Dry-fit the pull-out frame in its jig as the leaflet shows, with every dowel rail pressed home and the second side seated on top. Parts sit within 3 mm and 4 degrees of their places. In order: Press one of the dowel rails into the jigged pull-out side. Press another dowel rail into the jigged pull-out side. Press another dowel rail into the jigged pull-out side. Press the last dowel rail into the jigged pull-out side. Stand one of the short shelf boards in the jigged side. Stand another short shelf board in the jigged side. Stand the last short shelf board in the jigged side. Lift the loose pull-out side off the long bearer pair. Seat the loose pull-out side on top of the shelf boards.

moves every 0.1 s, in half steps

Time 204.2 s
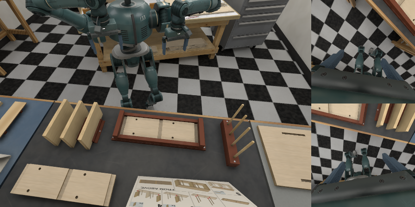C553 R447611412500600501406501467110e377571435 L527630437499600500406499467110e578588491

hold
R500496500 L500496500
R500486500e500486500 L500486500e500486500
R500472500e500470500 L500472500e500470500
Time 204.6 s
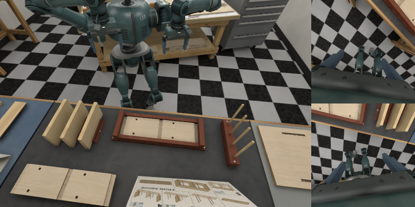C553 R447609412500600501406501467110e377569435 L527627437499600500406499467110e578587491

R500462500e500460500 L500462500e500460500
R500452500e501458502 L500452500e500458500
R500448500e501458502 L500448500e497456500
R500454500e500460500 L500454500e500458500
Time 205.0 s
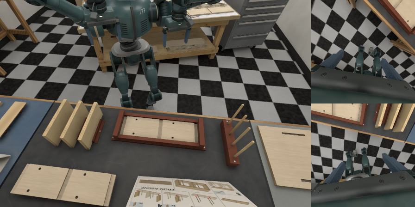C553 R447598412500600501406501467110e377560435 L527617437499600499406499467110e578578491

R500460500e500460500 L500460500e500460500
R500462500e500460500 L500462500e500460500
R500462500e500460500 L500462500e500460500
R500462500e500460500 L500462500e500460500
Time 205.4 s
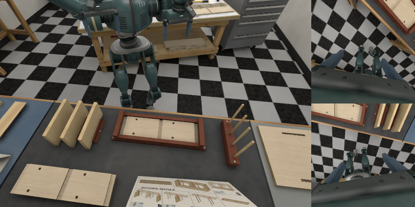C553 R447589412500600501406501467110e377551435 L527608437499600500406499467110e578569491

R500462500e500460500 L500462500e500462500
R500460500e500460500 L500460500e500462500
R500462500e500462500 L500462500e500462500
R500464500e499462498 L500464500e500462500
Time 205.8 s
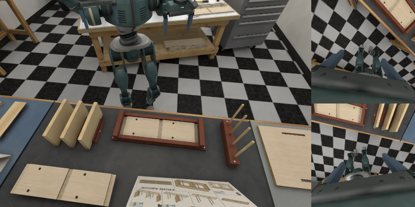C553 R447581412500600501406501467110e377543436 L527600437499600500406499467110e578560491

R500464500e499462498 L500464500e500462500
R500470500e497462500 L500470500e503464500
R500484500e497474500 L500484500e503476500
hold
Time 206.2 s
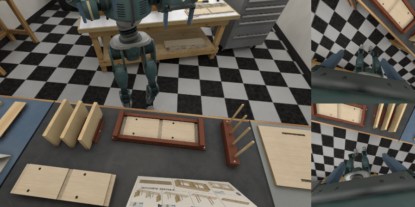C553 R447576412500600501406500467110e377535435 L527594437499600499406499467110e578553491

L500500500
hold
hold
L500498500
R500498500 B501501499
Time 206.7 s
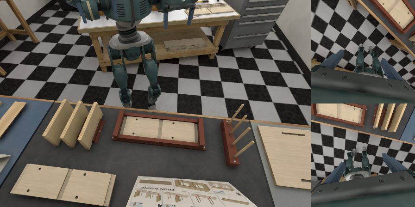C553 R447576412500600501406501467110e377535435 L527594437499600500406499467110e578553491

B503504494
B506508487
B509513480
B512518474
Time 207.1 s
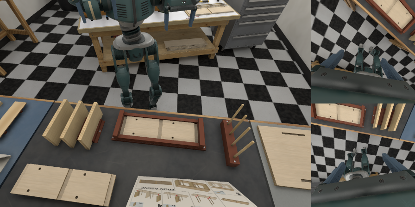C553 R447576411500600501404501472110e378535437 L528594433499600500404499471110e581553485

B515522468
B518525463
B520528458
B522531454
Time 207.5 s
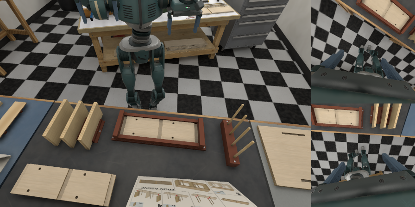C553 R449576409501600501401501483110e382535442 L532594420499600500401499483110e590553468

B524533450
B526534448
B526535446
B526535446
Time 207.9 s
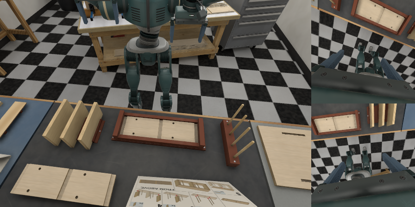C553 R450576405501600501400501500110e389535449 L533594403499600500400499499110e598553441

B526535446
B526534448
B524533450
B523531453
